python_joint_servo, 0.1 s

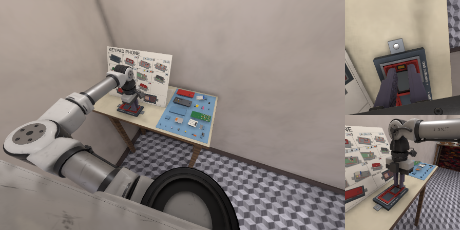R joints -88 98 93 94 82 87 89, 645 359 32, -1 1 -100, -100 8 1, 18. Torso joints 566. Camera 244 20 530, 62 17 -77, 27 -96 0
arm.servo_j([-1.544, 1.713, 1.624, 1.644, 1.439, 1.514, 1.559])
arm.gripper.move(0.018)
torso.move(0.566)

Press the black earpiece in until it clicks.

arm.gripper.move(0.000)
